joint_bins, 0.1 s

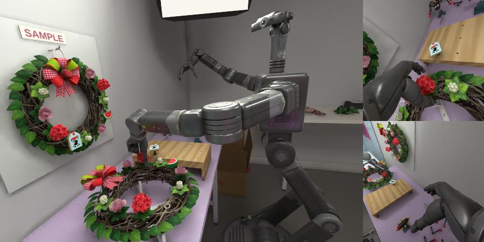R joints 105 53 -65 68 -66 91 -171, 500 -291 377, -21 43 -88, 90 43 0, 96, tips 15 -12 123, 21 106 124, 4 106 125, -13 107 122, -28 104 102. L joints 85 58 -90 76 108 -53 -35, 559 329 59, 0 0 -100, -70 71 0, 79, tips 14 1 124, 23 -92 125, 6 -95 124, -10 -40 65, -22 -39 59. Torso joints 365. Base. Camera 170 911 404, 31 -91 -27, -95 -30 -7

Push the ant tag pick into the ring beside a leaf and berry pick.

128 128 128 128 128 128 128 255 128 128 128 128 128 128 128 128 128 128 128 128 128 128 128 136 127 129 129 129 120 131 238 128 127 128 128 128 128 128 128 128 128 128 128 128 128 128 128 128 128 128
